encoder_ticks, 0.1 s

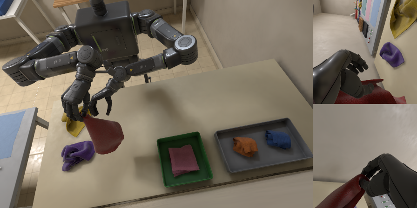R joints 106 19 -85 104 38 -115 95, 533 -84 407, 44 -23 -87, 76 -41 50, 1, tips 15 42 122, 21 59 125, 4 58 125, -12 52 122, -28 54 109. L joints 98 29 -102 119 36 -34 14, 439 -77 248, 68 -21 -71, 14 98 -15, 38, tips 15 -20 124, 21 -73 126, 4 -74 126, -12 -74 122, -27 -76 110. Torso joints 326. Base. Camera 824 210 910, -50 -2 -87, 14 99 -10
3250,2259,1082,3230,2483,738,3123,1,15,42,122,21,59,125,4,58,125,-12,52,122,-28,54,109,3159,2375,887,3406,2457,1661,2202,38,15,-20,124,21,-73,126,4,-74,126,-12,-74,122,-27,-76,110,326,0,0,2048

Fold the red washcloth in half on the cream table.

3250,2259,1082,3230,2483,738,3123,0,19,65,110,20,42,118,5,49,121,-12,52,122,-28,54,109,3202,2349,844,3379,2490,1704,2133,38,15,-20,125,21,-74,126,4,-73,125,-12,-74,122,-27,-76,110,326,0,0,2048
